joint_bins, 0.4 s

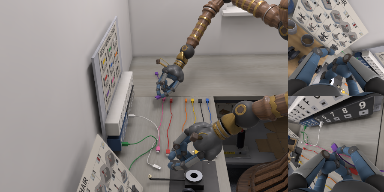R joints 49 107 -126 113 3 -3 -87, 733 -128 80, 47 62 -63, -39 -50 -77, 0, tips 0 23 141, 13 4 177, 0 -24 103, -12 4 178. L joints 106 118 -106 128 51 -19 -116, 597 602 242, 77 7 -63, 63 5 78, 0, tips 0 -23 141, 20 0 178, 0 25 103, -20 0 178. Torso joints 187. Base. Camera 508 1443 962, 17 -86 -49, -98 -17 -6

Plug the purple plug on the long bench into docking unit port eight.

118 132 127 141 147 77 147 0 128 128 128 128 128 128 128 128 128 128 128 128 128 128 128 128 128 128 128 0 128 128 128 128 128 128 128 128 128 128 128 128 128 128 128 128
